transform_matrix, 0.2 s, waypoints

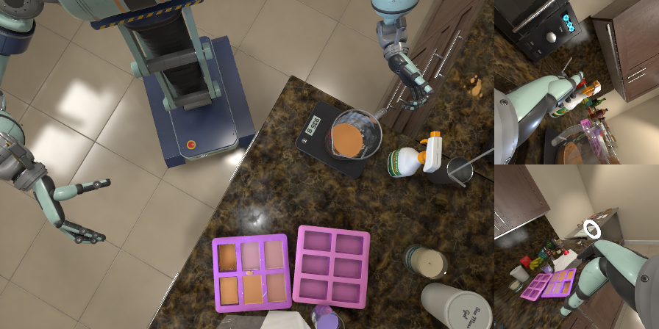R 546 -198 1199, 29 82 -49, 95 -31 4, 96, tips 15 -12 123, 21 106 124, 4 106 125, -13 107 122. L 468 571 1055, 71 -70 6, -70 -71 4, 0, tips 64 -96 80, 23 -81 105, 5 -84 111, -13 -78 106. Camera 608 105 1921, -10 3 -99, 27 96 1
right matrix: 0.124 0.949 0.290 0.546 0.477 -0.313 0.821 -0.198 0.870 0.036 -0.492 1.199; gripper: 0.096; thumb: 0.015 -0.012 0.123; index: 0.021 0.106 0.124; middle: 0.004 0.106 0.125; ring: -0.013 0.107 0.122
left matrix: -0.016 -0.703 0.711 0.468 0.067 -0.710 -0.701 0.571 0.998 0.036 0.058 1.055; gripper: 0.000; thumb: 0.064 -0.096 0.080; index: 0.023 -0.081 0.105; middle: 0.005 -0.084 0.111; ring: -0.013 -0.078 0.106

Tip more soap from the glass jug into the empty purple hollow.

right matrix: 0.124 0.949 0.291 0.546 0.477 -0.314 0.821 -0.198 0.870 0.037 -0.491 1.199
left matrix: -0.016 -0.772 0.635 0.473 0.070 -0.635 -0.770 0.560 0.997 0.032 0.064 1.033; thumb: 0.063 -0.096 0.079; middle: 0.005 -0.085 0.112; ring: -0.014 -0.078 0.106
